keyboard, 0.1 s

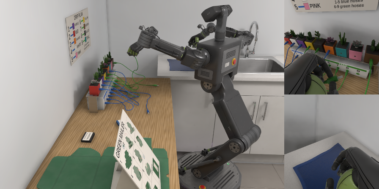R 404 568 2193, -37 90 -21, -49 0 87, 9, tips 17 30 106, 18 64 108, 7 44 74, -10 40 66, -21 39 60. L -73 543 1875, -26 90 34, 78 -1 62, 2, tips 18 -34 107, 19 -57 108, 6 -45 62, -10 -43 56, -22 -42 50. Base. Camera 764, 0 41 91, 100 1 0

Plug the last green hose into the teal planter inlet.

L> a10 f16 s9 i1 q5 l1 x2
